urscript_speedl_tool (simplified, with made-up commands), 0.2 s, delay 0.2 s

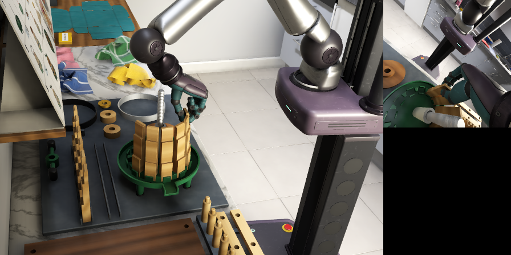R 32 600 982, 1 100 -1, 91 -1 41, 4, tips 16 33 124, 22 53 125, 6 51 126, -9 41 57, -21 38 54. Base. Camera 791, 4 54 84, 100 -7 0

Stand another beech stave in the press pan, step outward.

speedl(in_tool([-0.003, 0.005, -0.104, 0.00, 0.00, 0.00]), a=5)
rq_move(165)
set_thumb([0.003, -0.075, 0.001])
set_index([0.006, 0.087, 0.000])
set_middle([0.002, 0.098, -0.005])
set_ring([0.001, -0.006, 0.017])
set_little([-0.005, 0.000, 0.014])
set_base([0.000, 0.000, 0.00])
